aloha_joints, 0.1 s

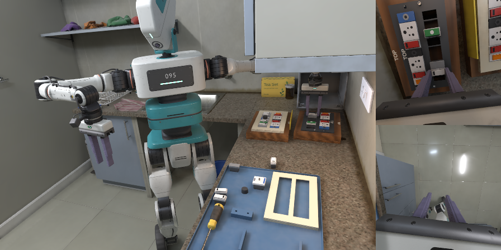R joints 106 63 -101 111 98 -91 -95, 420 -301 175, 0 0 -100, -61 -79 0, 46. L joints 106 127 -102 68 81 -87 89, 34 766 58, 0 1 -100, -56 -83 -1, 44. Torso joints 382. Base. Camera 1340 -58 666, -92 8 -39, 14 98 -11
[1.855, 2.210, -1.788, 1.190, 1.406, -1.515, 1.554, 0.34, 1.854, 1.104, -1.763, 1.941, 1.713, -1.581, -1.663, 0.36, 0.382, 0.000, 0.000, 0.000]

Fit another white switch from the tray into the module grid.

[1.853, 2.206, -1.786, 1.185, 1.410, -1.523, 1.552, 0.46, 1.853, 1.104, -1.764, 1.941, 1.713, -1.580, -1.663, 0.36, 0.382, 0.000, 0.000, 0.000]
